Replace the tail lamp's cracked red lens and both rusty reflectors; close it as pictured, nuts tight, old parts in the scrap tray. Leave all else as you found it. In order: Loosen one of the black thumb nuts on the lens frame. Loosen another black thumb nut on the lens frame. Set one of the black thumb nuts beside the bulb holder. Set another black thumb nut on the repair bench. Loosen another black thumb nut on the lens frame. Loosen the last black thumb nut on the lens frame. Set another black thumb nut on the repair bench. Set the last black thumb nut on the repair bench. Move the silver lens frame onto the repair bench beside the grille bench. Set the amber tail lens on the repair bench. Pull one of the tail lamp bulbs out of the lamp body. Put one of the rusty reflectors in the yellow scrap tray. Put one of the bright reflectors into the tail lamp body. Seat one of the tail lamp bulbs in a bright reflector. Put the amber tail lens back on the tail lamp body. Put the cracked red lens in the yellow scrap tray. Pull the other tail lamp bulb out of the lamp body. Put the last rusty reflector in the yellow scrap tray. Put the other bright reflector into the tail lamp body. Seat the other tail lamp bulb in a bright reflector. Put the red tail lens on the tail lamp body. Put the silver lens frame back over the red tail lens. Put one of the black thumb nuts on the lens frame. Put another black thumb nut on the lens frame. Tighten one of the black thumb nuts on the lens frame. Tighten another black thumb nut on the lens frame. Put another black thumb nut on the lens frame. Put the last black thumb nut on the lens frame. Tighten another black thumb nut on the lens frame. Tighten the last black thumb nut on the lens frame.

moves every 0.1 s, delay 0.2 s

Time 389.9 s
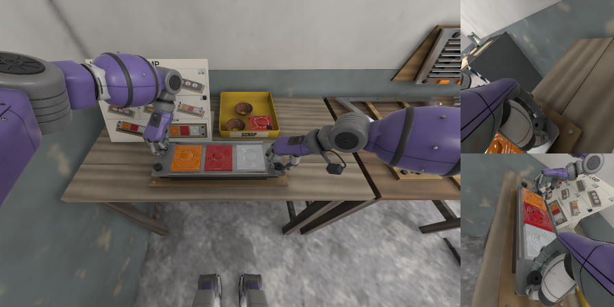C555 R540619323500600500411500545019t516529623i524563625m506563624r490543555e617542272 L440619342500600500538500592018t515470624i523437625m505436625r490457556e425541305 E500554

R500499500500487500500t500498500i500502500m500503500 L500500500500488501500t500501500i500497500m500498500
R501500500500481500500t500498500i500503500m500503500 L501500500500481500500t500502500i500497500m500497500
R501500500500471499500t500497500i500504500m500504500e491509511 L500500500500471500500t500505499i500494500m500496500r500501504
R500500500500461499500t500499500m500502500 L499500500500462500500r500501505
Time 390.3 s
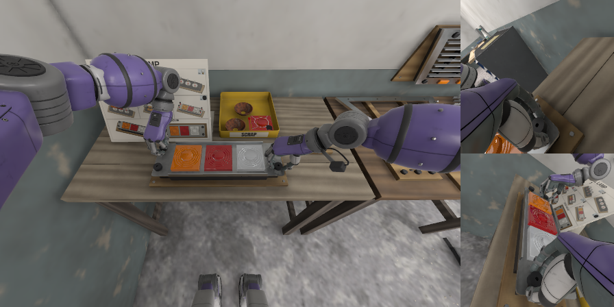C555 R540619323500600500406500534024t516527623i524565626m506566625r490543555e616542274 L440619342500600500527500596023t515473625i523435625m505434625r490457556e425542305 E500554

R499500500500453500500t500499500i500503500r500499503 L499500500500455500500i500497500m501497500r500501506e482504492
R499501501499447500500t500499501m500501500r500498506 L499500500500449500500t500501500r500501505
R499500501500442500500r500497507 L499499500500445500500r500501505
R499500500500442499500r500498506 L499500500500445499500e458497474
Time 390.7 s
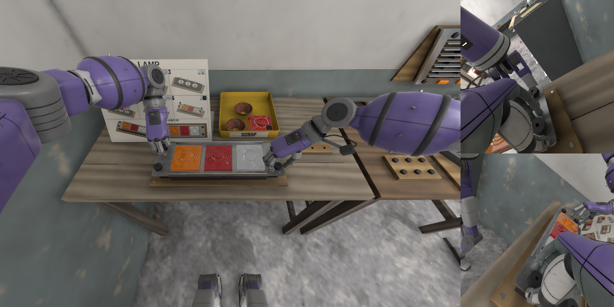C555 R540619323500600501402500480029t515525623i524569626m506569625r490543556e610546281 L440619342500600500474499597032t515477624i523429625m506430625r490458561e420545303 E500554

R500500500500441499500r500499505 L499500500500443499500t500499500
R501500500500441499500r500500503e460495530 L500499500500443499500e456492464
R501501501501441498500 L500499499500444499500
R501500501501441498500 L500499499501444500500
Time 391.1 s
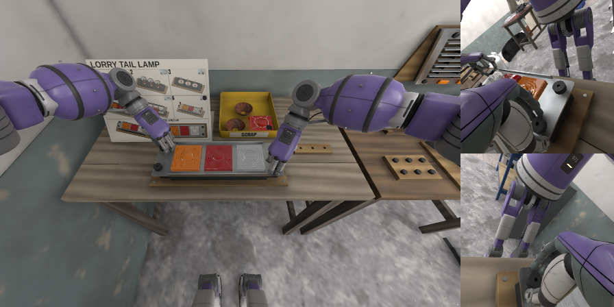C555 R540619323499600500452499412032t515524624i524571626m506570625r490540564e594548295 L440619342499600500411499545033t515478624i523429625m506429625r490459566e403544292 E500554

R501500501501448498500 L500499499501450500500e474485470
R501500501501460499500 L501498500501462499500
R501500501501470499500 L501499500501471499500
R501500501500474499500e490488506 L501500500501475500500e496484495
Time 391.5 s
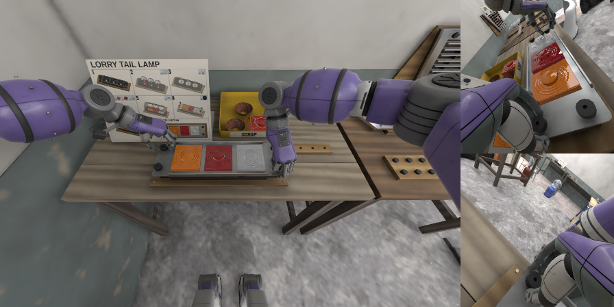C555 R540618323499600500534500406032t515524624i524571626m506570625r490540566e581545304 L440619342499600499406498466032t515477624i523429625m506429625r490459566e389539278 E500554

R500500501500475499500 L501500499500476500500
R500500500501475500500 L501500499500476499500e500487499
R500501499500477500500 L501500499500477499500e497500495
R500500500500478500500 L500500499500479500500
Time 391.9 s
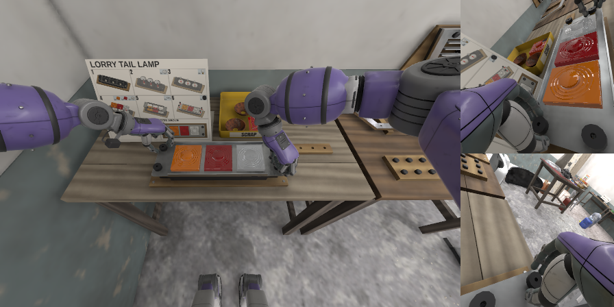C555 R540618323500600500570500428032t515524624i524571626m506570625r490540566e577542306 L440619342499600500427499432032t515477624i523429625m506429625r490459566e387532275 E500554

R500501500500478499500 L499501500500478500500
R500499501501478500500 L499499502500477500500
R500500500500470500500 L500500500500470500500
R501500500500459500500 L500500500500460501500
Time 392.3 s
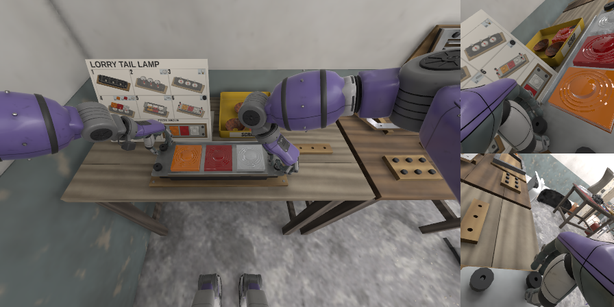C555 R540618323500600500590500457032t515524624i524571626m506570625r490540566e576540307 L440619342500600500453500412032t515477624i523429625m506429625r490459566e385534272 E500554

R500500500500452500500 L500500501500453501500
R500500500500446500500e511481496 L500500501501447500500e520512527
R500500500500443500500 L500500501501444500500
R500500500500442500500e529487486 L501500500500443501500
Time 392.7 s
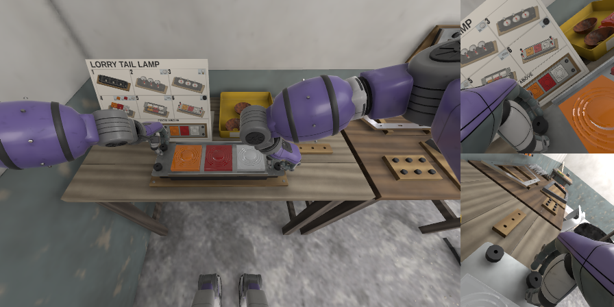C555 R540619323500600500600500503032t515524624i524571626m506570625r490540566e578536306 L440619342500600499497499400032t515477624i523429625m506429625r490459566e387540274 E500554

R500500500500443501500e544499476 L501501499499443501500
R500500499500441501500e557512463 L501500500499442501500
R500500499500441501500e562521450 L501501499498443501500e536514526
R501500500501442501500e557521443 L501500499498444500500
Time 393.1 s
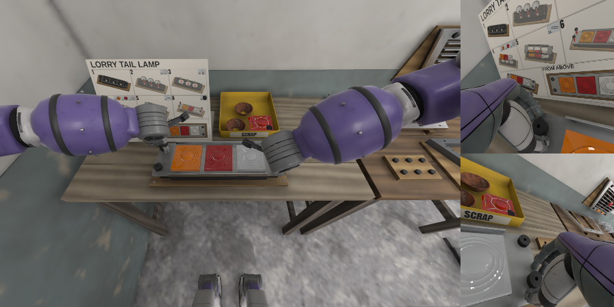C555 R540619323500600499555501584032t515524624i524571626m506570625r490540566e590531300 L440619343501600501579500439032t515477624i523429625m506429625r490459566e400546288 E500554

R502500501501443501500 L501500499499445500500e531511517
R502501501500444501500 L501502499498446500500e529498517
R501499502500451501500e507475489 L501501500499452500500e524487517
R501498503501473502500 L500500501500472501500
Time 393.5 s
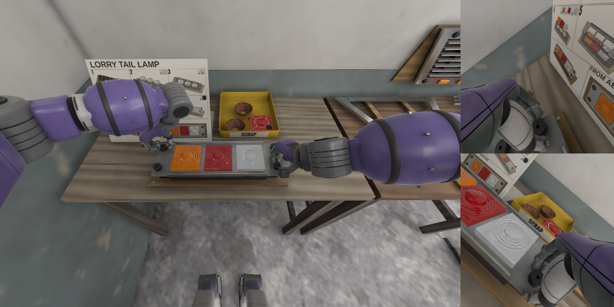C555 R540619322501600499470501595032t515524624i524571626m506570625r490540566e611536281 L440619342501600501598499519032t515477624i523429625m506429625r490459566e413552297 E500554

L500499500
hold
R501501500499500500500
R501501501
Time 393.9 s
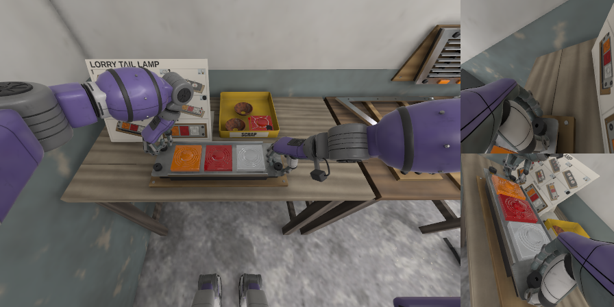C555 R540618323500600501431500572032t515524624i524571626m506570625r490540566e613529278 L440619342500600500580500560032t515477624i523429625m506429625r490459566e419549301 E500554

hold
hold
L500500500
hold
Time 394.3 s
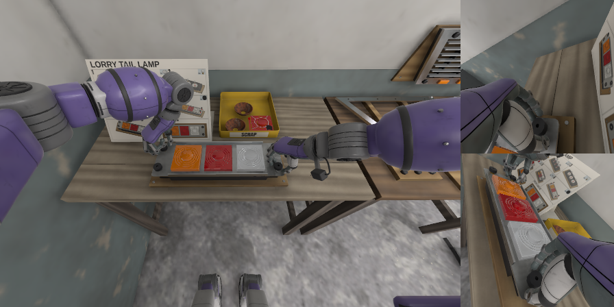C555 R540619323500600500430500572032t515524624i524571626m506570625r490540566e613529278 L440619342500600500580500560032t515477624i523429625m506429625r490459566e419549302 E500554

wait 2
R500500501500501500500t500504500i500495500m500497501 L500500500500501500500t500497500i500502500m500503500e501495501
R500500501500503500500t500505500i500494500m500496501e503507497 L500500500500502500500t500496500i500508500m500504500e501493502
R500501500500504500500t500505500i500494500m500495500e504511495 L500500500500504500500i500509500m500505500e500493502
R500501499500506500500t500499500i500495500m500494500e504513494 L500500500500507500500t500497500i500504500m500505500e499494501
R500499500501512500500t500505499i499497499m500497499 L500499500500512500500t500501500i500503500m500505500
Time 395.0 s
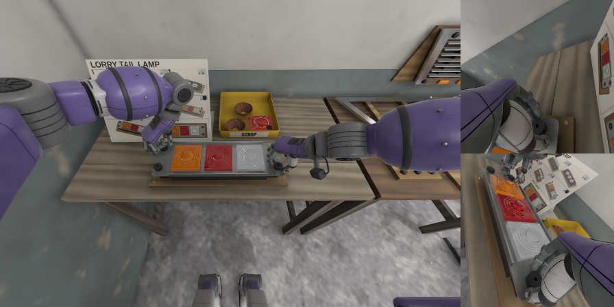C555 R540619324500600500432500573026t515526624i524567626m506568626r490540566e614530278 L440619342500600500581500558027t515475624i523432625m506432625r490459566e420547302 E500554

R500500500500520500500t501513497i499495498m500496498r500500498e502520495 L500500500500520500500t500498500i500501500m500501500
R500501500500534500500t501517495i498493497m500494496r500500497 L500500500500536500500t501490498i499505499m500503499r500500498
R500500500500548500500t502516495i499493498 L500500500500550500500t501482495i499508497m499505497r500500497e479486491
R500500501501554500500t502518495i498490497m500491497r500500497e475520529 L499500500500556500500t501480494i499509497m499507497
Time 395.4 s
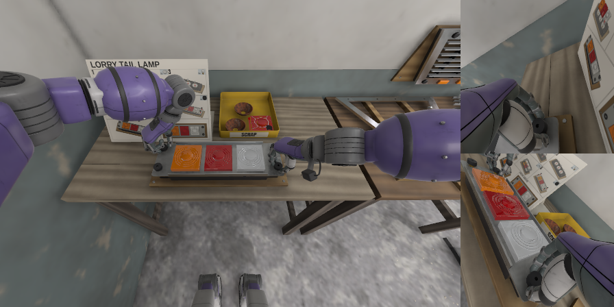C555 R540619323500600499447501585020t515528624i524564625m506564625r490540565e615537276 L440619342500600500591500542022t515474624i524437625m506436625r490459566e418545302 E500554

R500500501501556499500t503519494i498488497m500490497r500500497e466516537 L499500500500558500500t500480493i499510496m500508496r500500497
R500500501500556499500t503521493 L499500500500558500500i498509497r500500497
R500500501500557499500r500501497e458518534 L498500500500559500500m500507497
R500500500500556499500m499491496e456503535 L498499500500559499500r500500497
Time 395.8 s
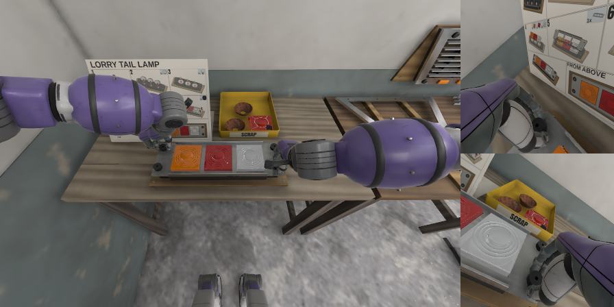C555 R540619323499600500521500598019t515529624i524563625m506563625r490540561e606546286 L441619343500600500593500463018t517471624i524438625m506437624r490459562e408539296 E500554

R500500500499555499500e456484534 L498499500500559499500i499509497
R500500501499556499500r500501498e458473530 L498500500500559499500e469495463
R501500500499554499500e462470524 L498499500501557499500t499481494r500499498
R501500500499539499500e475477514 L498499500501540499500
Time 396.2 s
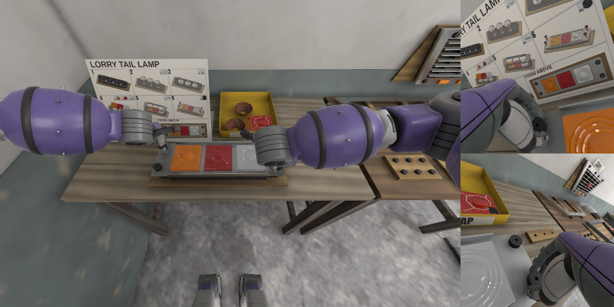C555 R540619323499600500586501551018t514529624i524563625m506563625r490541558e588547300 L441619342500600499531499405018t517471624i523437625m506437624r490459559e393534283 E500554

R501499501499524499500r500501499 L499499501501523500500
R501499500499516500500 L499499501500516500500t498482494i498511497r500499499
R501500500500514500500e497499501 L499499501500515499500
R501500500500514500500e495493503 L499500501500514499500
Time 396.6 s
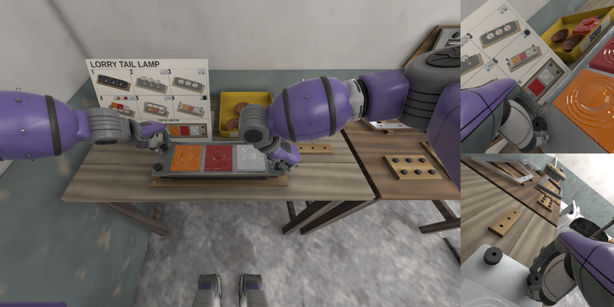C555 R540619323500600500600500496018t514529624i524563625m506563625r490542557e577539306 L441619342500600500472500404018t517470623i524437625m506436624r490458557e387530275 E500554

R501500500500515500500 L499500501500515500500
R501500500500514500500 L499499501500515500500e510484511
R501500500500514500500 L499499501500514500500e506491506
R501500500500513500500 L499500501500513500500e501500501
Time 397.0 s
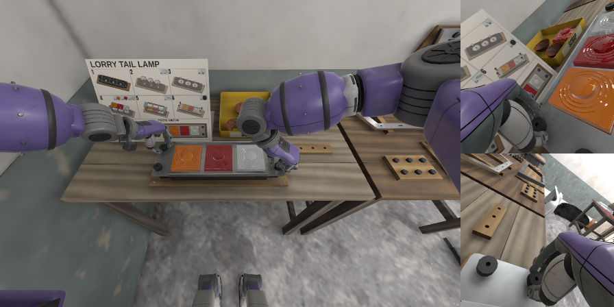C555 R540619323500600500596500471018t514529624i524563625m506563625r490543556e576538307 L441619342500600500448500415018t515470623i524437625m506436624r490458556e389525277 E500554

R500500500499513500500t505522492 L499500502500514500500
R500500500499513500500 L499499502500514500500
R501500500500513500500 L499499501500513500500
R501500500500513500500 L499499501500513500500e495520494
